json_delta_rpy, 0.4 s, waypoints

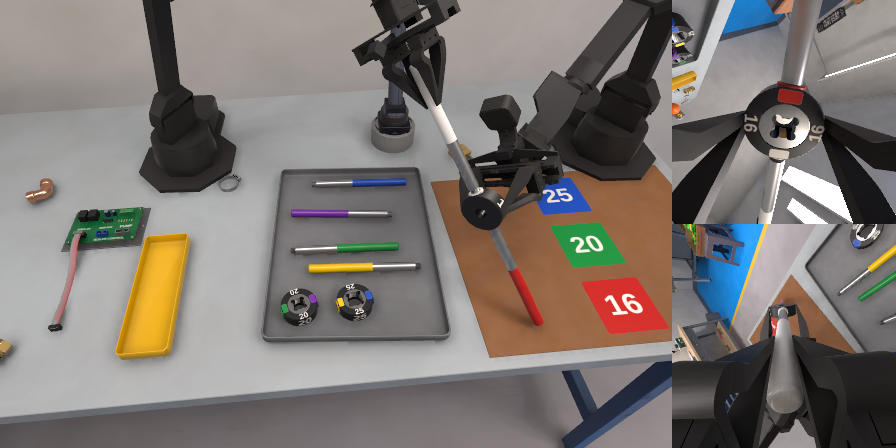R 334 -6 326, 40 47 -78, -50 -60 -62, 15. L 406 77 191, 79 -62 2, 51 67 54, 59. Camera 839 -132 647, -67 -1 -75, 2 100 -2

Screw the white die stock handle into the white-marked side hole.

{"right": {"position": {"x": 2.1, "y": 1.0, "z": 1.5}, "rotation": {"roll": 12.5, "pitch": 27.5, "yaw": -36.5}, "grip": 0.10}, "left": {"position": {"x": 1.0, "y": 1.0, "z": -0.2}, "rotation": {"roll": -0.1, "pitch": 0.3, "yaw": 0.2}, "grip": 0.75}}
